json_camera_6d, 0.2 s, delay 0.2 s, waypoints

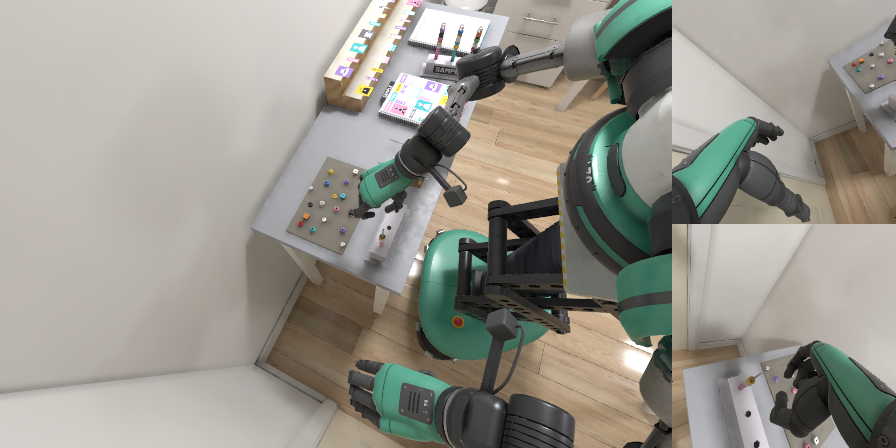R 93 -22 639, 10 41 91, -96 29 -2, 10, tips 18 29 106, 18 65 108, 7 44 74, -10 40 66, -22 39 59. L 93 237 458, 10 39 92, 97 16 -17, 96, tips 15 12 123, 21 -106 124, 4 -106 125, -13 -107 122, -28 -104 102. Base. Camera 1537, -10 -39 -92
{"right": {"position": [0.093, -0.022, 0.639], "rotation": [0.270, 0.867, -0.419, -0.958, 0.286, -0.024], "gripper": 0.010, "thumb": [0.018, 0.029, 0.106], "index": [0.018, 0.065, 0.108], "middle": [0.007, 0.044, 0.074], "ring": [-0.010, 0.040, 0.066], "little": [-0.022, 0.039, 0.059]}, "left": {"position": [0.093, 0.237, 0.458], "rotation": [0.216, -0.907, 0.362, 0.971, 0.162, -0.174], "gripper": 0.096, "thumb": [0.015, 0.012, 0.123], "index": [0.021, -0.106, 0.124], "middle": [0.004, -0.106, 0.125], "ring": [-0.013, -0.107, 0.122], "little": [-0.028, -0.104, 0.102]}, "base": [0.000, 0.000, 0.000]}

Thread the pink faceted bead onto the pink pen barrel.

{"right": {"position": [0.092, -0.029, 0.644], "rotation": [0.276, 0.862, -0.424, -0.956, 0.293, -0.026], "gripper": 0.010, "thumb": [0.017, 0.028, 0.106], "index": [0.018, 0.065, 0.108], "middle": [0.007, 0.044, 0.074], "ring": [-0.010, 0.041, 0.065], "little": [-0.022, 0.040, 0.058]}, "left": {"position": [0.094, 0.236, 0.459], "rotation": [0.217, -0.906, 0.363, 0.971, 0.162, -0.174], "gripper": 0.096, "thumb": [0.015, 0.012, 0.123], "index": [0.021, -0.106, 0.124], "middle": [0.004, -0.106, 0.125], "ring": [-0.013, -0.107, 0.122], "little": [-0.028, -0.104, 0.102]}, "base": [0.000, 0.000, 0.000]}
